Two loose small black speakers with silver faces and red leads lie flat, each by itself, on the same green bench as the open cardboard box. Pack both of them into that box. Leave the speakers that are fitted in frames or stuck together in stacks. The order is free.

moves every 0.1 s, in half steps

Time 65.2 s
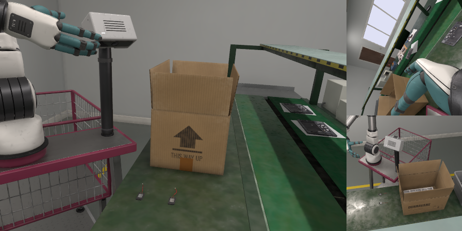C518 R449501401546504589580541456096t515488623i521606624m504606625r487607622e367449447

R501498504
Rm500498500
Ri498500500m500481499r500489501
Ri496500500m500456485r500458494
Ri495500500m502446462r502437467
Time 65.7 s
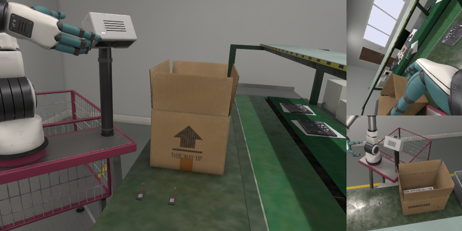C518 R449501402546504589580541456085t515488623i518605624m504570616r487574619e367449447

Rm502461457r503452448
Ri498500500m502484471
Rr501497481
Rm500499494r500499493
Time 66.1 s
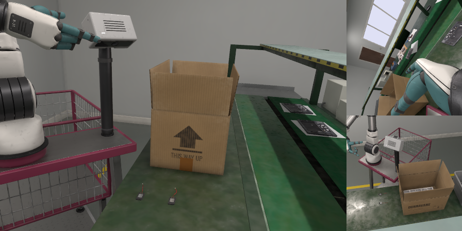C518 R449501402546504589580541456072t515488623i515605624m506543579r490539570e367449447

Rt500501500i500499500m500500495r500500495
R502498502496500501500t500512501i500489501r500501497
R506498501492498503500t500515501i500487501
R512496500485496509500t500513498i500485494
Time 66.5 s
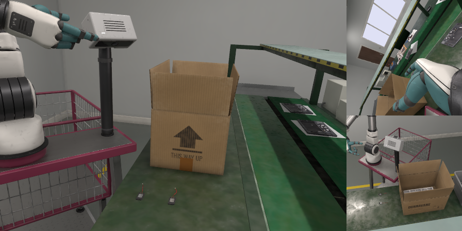C518 R449501401546506589580541456056t515498624i515595625m506543574r490540566e367449447

R516496499480494512500t500511492i500486486
R516496499474496513500t501512484i501488484
R518496501468496514500t501510486i501490490
R516494501464496515500t500511491i500497496
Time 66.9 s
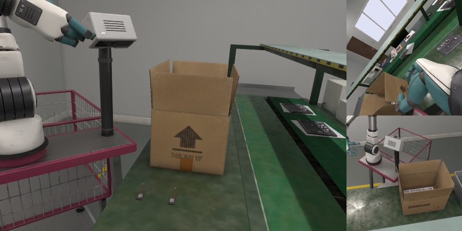C518 R452502401541526587578540452031t517514610i516577609m506543574r490540566e367450449

R516492499462496515500t500504496i500497499
R513492502462496513500t500503498i500496499
R511492502461498511500i500497499
R511494504461498511500t500507499i501493498m500500498r500500497
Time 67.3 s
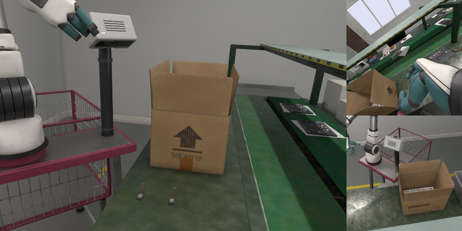C518 R455502400535555576576532443023t516520606i517572607m506543574r490540566e364451454

R511492504461500509500t500501500i500498500m501500500r500500499
R511494506461500509500t501505499i501494499m500500498r500500498
R509494506461500507500t500499500i500500501m500500501r500500501
R511496506460498505500t500499501i499503501
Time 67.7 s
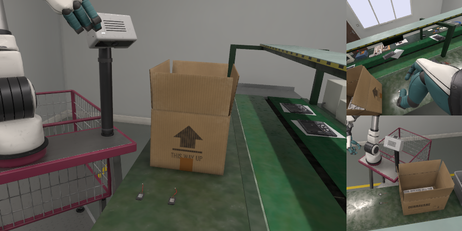C518 R457502399531575558574519436017t517524606i517568607m506543573r490540565e362454461

R514498508460498503500r500500502
R518500509460500503500
R522504510460500501500i500501500
R532508508459496499500
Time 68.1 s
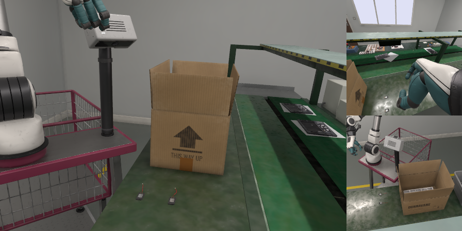C518 R460503399529588538574504433020t517523607i517571608m506543574r490540566e359457467

R540512509459494499500
R553518511459494497500
R567528510460492495500
R583538511464488492500
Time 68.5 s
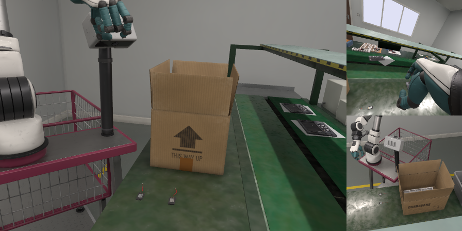C518 R473509400529595510578483440020t516522607i517572608m506543574r490540566e360457469

R594546512468486492500
R598554513472484493500
R597558511477482494500
R597562511481482495500
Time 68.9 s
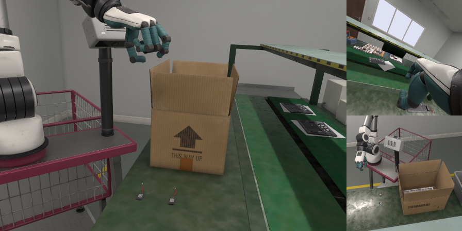C518 R491518401533595497583470453020t516522607i517572608m506543574r490540566e369451455

R594566512485482495500
R588574513487484496500
R580582516490484500500
R573592519492484503500
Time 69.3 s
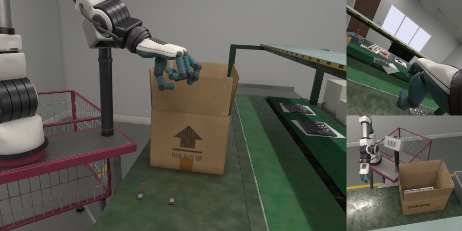C518 R511536403534594492588465468020t516522607i517572608m506543574r490540566e387446433

R557596522495484507500
R539606524498484511500
R521608525501486514500
R505612526501488518500
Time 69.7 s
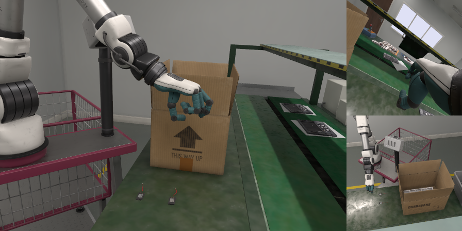C518 R518558407527596494593472478020t516522607i517572608m506543574r490540566e408448422

R490610526502492520500
R480608524504494520500
R472606525504494522500
R467604522504494522500e576532480
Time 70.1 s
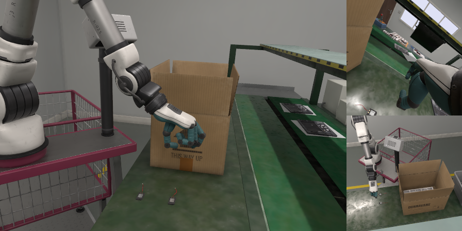C518 R513581412513599497597487482020t516522607i517572608m506543574r490540566e424453416

R465604522504494522500
R469596520503496518500
R474588515502498514500
R485566509501498508500
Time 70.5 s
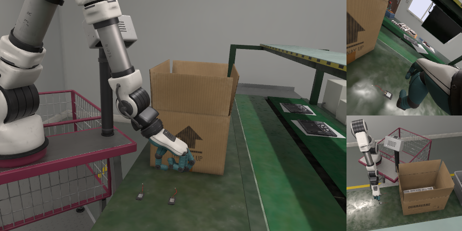C518 R507601416501600500599499484020t516522607i517572608m506543574r490540566e439461412

R493550505
R496530503
R498510502
hold
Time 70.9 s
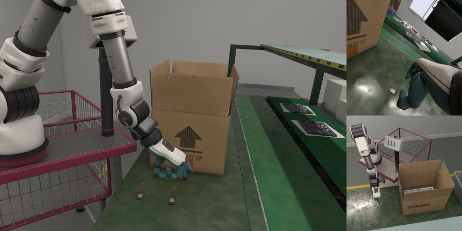C518 R506606416500600500599500485020t516522607i517572608m506543574r490540566e446466409

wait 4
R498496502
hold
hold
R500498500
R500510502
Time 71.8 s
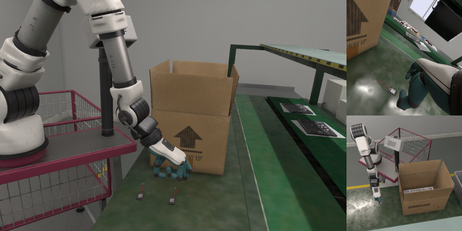C518 R506606416500600500599500485020t516522607i517572608m506543574r490540566e446465409

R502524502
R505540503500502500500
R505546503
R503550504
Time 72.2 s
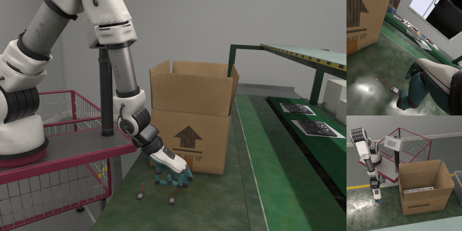C518 R507614416500600500599500484020t516522607i517572608m506543574r490540566e453471407

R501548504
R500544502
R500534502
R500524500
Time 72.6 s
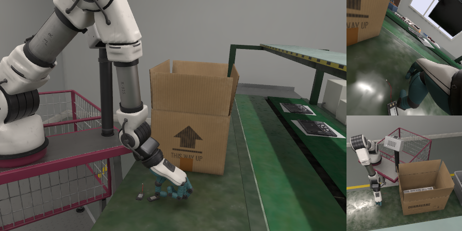C518 R507622417500600500599500484020t516522607i517572608m506543574r490540566e461479404

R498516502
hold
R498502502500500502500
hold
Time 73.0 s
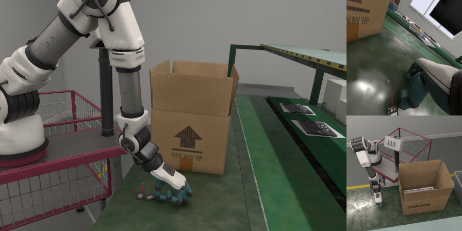C518 R507626417500600500599500484020t516522607i517572608m506543574r490540566e463481404

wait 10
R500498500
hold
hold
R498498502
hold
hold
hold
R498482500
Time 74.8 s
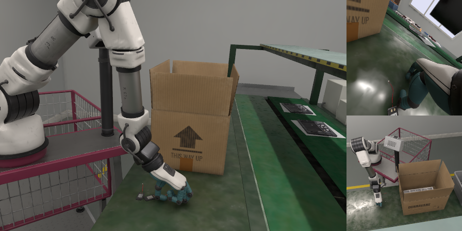C518 R507626417499600500599501484020t516522607i517572607m506543574r490540566e463481404

R498466500
R498450502500492498500
R494446503500484500500
R490460502500474500500
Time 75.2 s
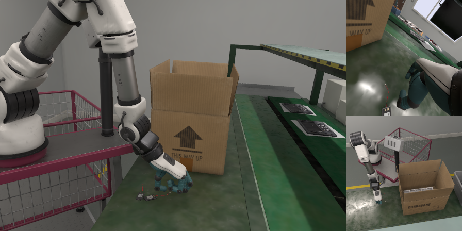C518 R507616417500600500600500491020t516522607i517572607m506543574r490540566e456474404

R488478502500468500500
R488490502500464500500
R488492502500462500500
R488492502500460500500
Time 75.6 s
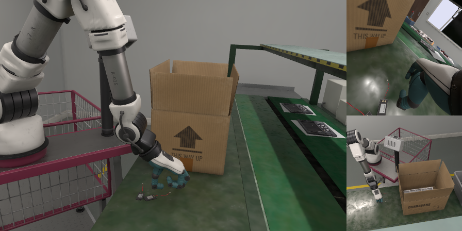C518 R505614417500600499598500518020t516522607i517572607m506543574r490540566e450473396

R489492504500462500500
R489492504502462500500
R489492504502462500500
R488492502500462500500
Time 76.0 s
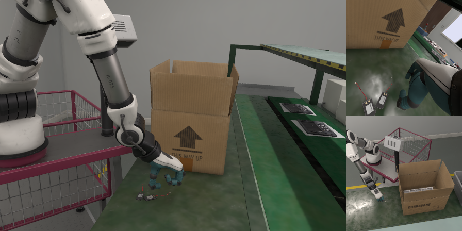C518 R502613418500600500590500543020t516522607i517572607m506543574r490540566e445474384

R489492504500460500500
R489492504502462500500
R488492502502462500500
R488492502500462500500
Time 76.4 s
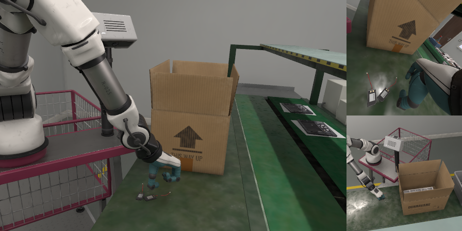C518 R500612418500600500575500566020t516522607i517572607m506543574r490540566e438480368

R488492502500462502500
R489492504500462502500
R489492504502462500500
R489492504502460500500
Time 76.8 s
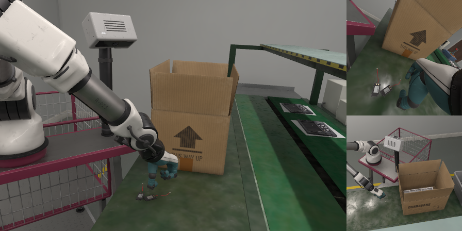C518 R498611418500600499557501582020t516522607i517572607m506543574r490540566e430495349

R489492504500462500500
R489492504500462500500
R489492504500462500500
R491492504500462500500
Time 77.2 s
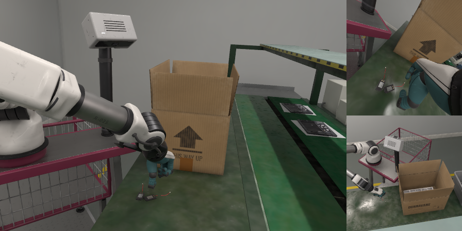C518 R495609418501600500529500596020t516522607i517572607m506543574r490540566e426511338

R489492506500462500500
R489492504500462502500
R489492504500462502500
R491492504500462500500
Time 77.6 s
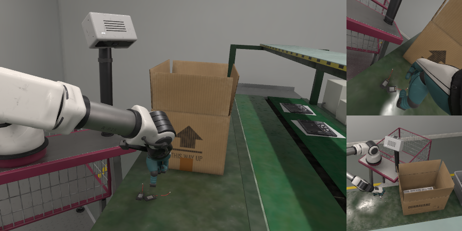C518 R493608419500600500502500600020t516522607i517572607m506543574r490540566e427521335

R489492506500464500500
R491494504500468500500
R491494504500472500500
R492494503498478500500
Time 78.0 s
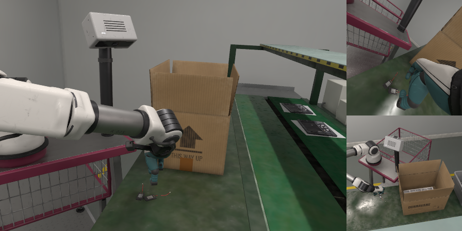C518 R491607419501600500479500598020t516522607i517572607m506543574r490540566e430526335

R496496503498484502500
R498498502
hold
hold
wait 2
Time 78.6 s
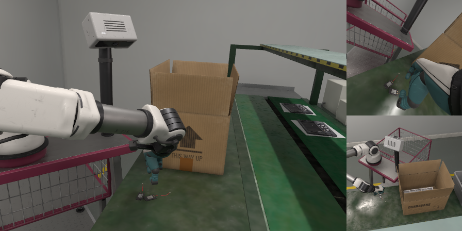C518 R491607419500600500475500597020t516522607i517572607m506543574r490540566e432526336

R501512504
R501526504e508524497
R503538506500498498500
R503544506
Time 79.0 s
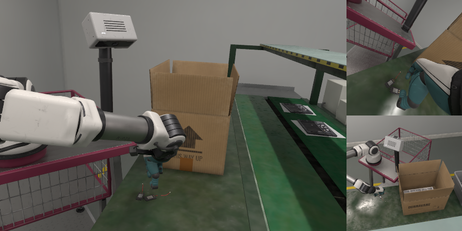C518 R491611420500600500475500597020t516522607i517572607m506543574r490540566e434530335

R501550506
R501548504
R500544502
R500534502
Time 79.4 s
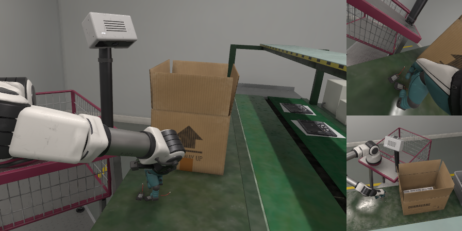C518 R491621420501600500474500596020t516522607i517572607m506543574r490540566e436535336

R500524502
R500516502
hold
hold
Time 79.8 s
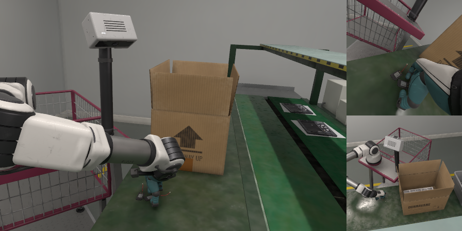C518 R491626420501600500474500597020t517522607i517572607m506543574r490540566e437537336

hold
Rt501505500i501496501
hold
Ri500495501
Ri500495500
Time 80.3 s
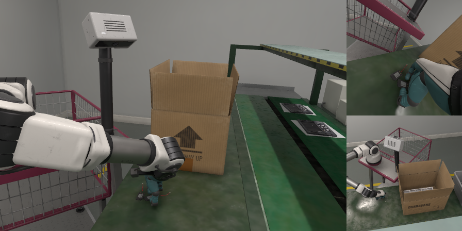C518 R491626421501600500474500597014t517527607i517568608m506543574r490540566e437537336

R500498500t500501500i500495500
Rt500497500i501495500
Rt499496500i500495501
Ri500495500
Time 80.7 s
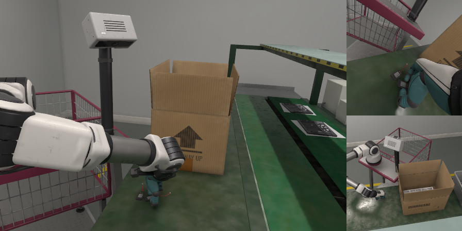C518 R491626420501600500474500597013t517525607i518562608m506543574r490540566e437537336

Ri501495500
Ri501495500
Ri500495500
Ri500495500
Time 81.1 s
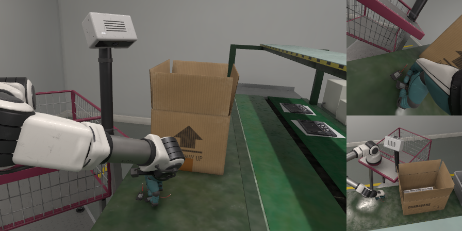C518 R491626420501600500474500597011t517524607i518557608m506543574r490540566e437537336

Ri500495500
Rt500502499i500499499
Rt501505499i501497498m500500498r500500498
Ri501497497m500500497r500500497
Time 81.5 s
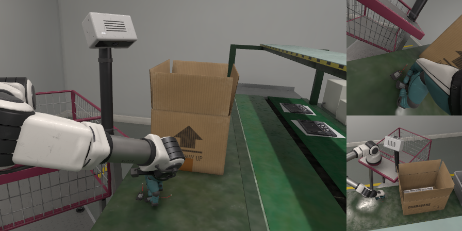C518 R492625420501600500474500597010t517525607i519557608m506544573r490540565e437537336

R498498502m500500497r500500497
Rm500500497r500500497
Rm500500497r500500497
Rm500500497r500500497
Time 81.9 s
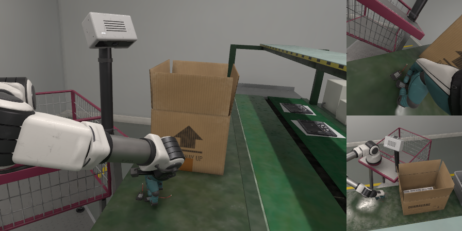C518 R491625420501600500474500596009t518527607i519557609m506544569r490540561e437537336

hold
R500494502m500500497r500501498
R500488502
R498482502
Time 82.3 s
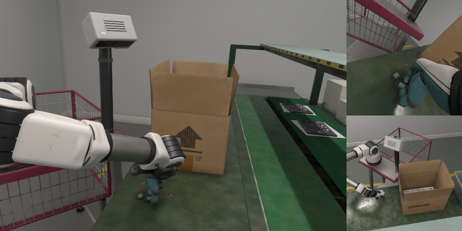C518 R492624420501600500474500596009t518527607i519557608m506544566r490541559e437536336

R498478502t499501498m500501499r500501498
R500472500
R500464500
R500448500500498498500
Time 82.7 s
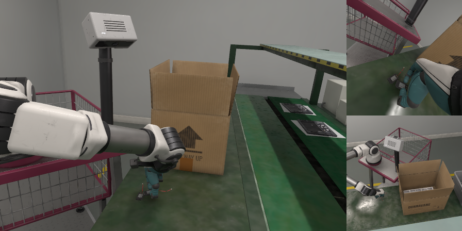C518 R491618420501600500474500596010t517526606i519557608m506545565r490542557e436533336

R500432498499498494500
R497412492498496488500e462452495
R494398489496492480500e448444493
R494390489495490474500e440440495
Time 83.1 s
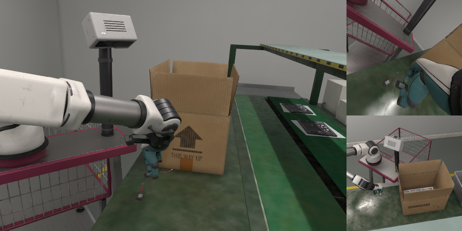C518 R491603419509600499471504596010t517526606i519557608m506545565r490542557e429523335

R493388493495492474500
R492388501498494476500
R492390510500494480500
R493390519503496483500
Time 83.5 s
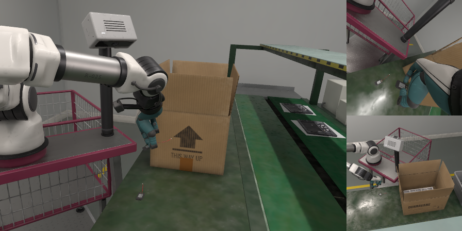C518 R490577419528596498467512594010t517526606i519557608m506545565r490542557e417511335

R493388530504500487500e471462509
R495392540504502491500e482464513
R496394545505504495500e491464518
R497400549508506497500
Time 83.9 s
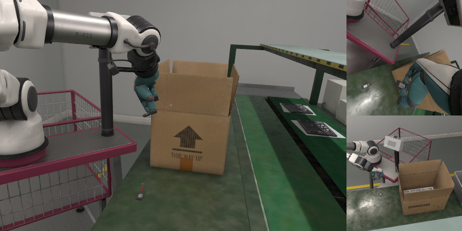C518 R489555426534594500469511595010t517526606i519557608m506545565r490542557e412502338

R498402557510506498500
R501404561510506498500
R504404568510508500500
R505410574511508502500
